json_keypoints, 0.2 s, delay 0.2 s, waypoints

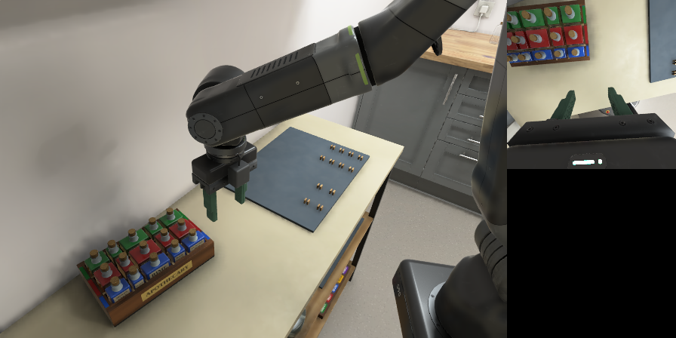R 540 -74 196, 0 0 -100, -59 -81 0, 59. Base. Camera 432 375 638, 10 -79 -61, -99 -16 4
{"arm": {"points": [540.7, -74.3, 316.1, 563.6, -42.1, 196.0, 517.0, -106.5, 196.1]}, "base": [0.0, 0.0, 0.000]}

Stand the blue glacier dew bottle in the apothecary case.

{"done": true}
